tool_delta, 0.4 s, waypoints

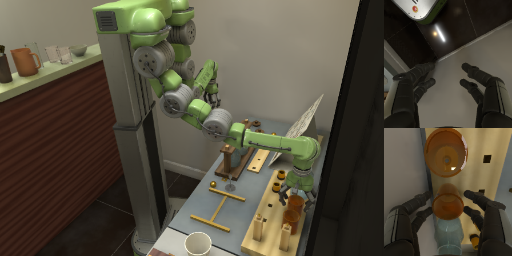R 347 820 785, 0 100 0, -88 0 48, 62, tips 19 -39 147, 18 39 147, -18 39 147, -18 -39 147. L 79 813 1653, 0 100 0, -52 0 85, 51, tips 19 34 146, 18 -34 146, -18 -34 146, -18 33 146. Base. Camera 878, -3 51 86, 100 6 0

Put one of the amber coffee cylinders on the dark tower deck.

R500500500501502501492t500505500i500495500m500495500r500505500 L500501500500500500501t500500500i500500500m500499500r500500500 B500500500
